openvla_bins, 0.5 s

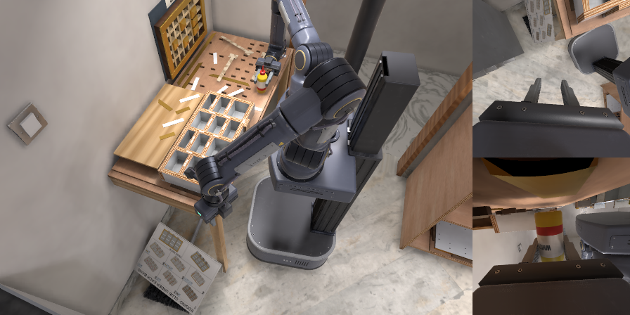R 113 -339 1412, -36 83 -42, 93 29 -22, 43. L -49 165 889, 2 56 83, 72 -58 37, 40. Base. Camera 1879, -2 -56 -83

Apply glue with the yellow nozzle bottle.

128 129 128 128 128 128 82 128 128 128 128 128 128 92 128 128 128
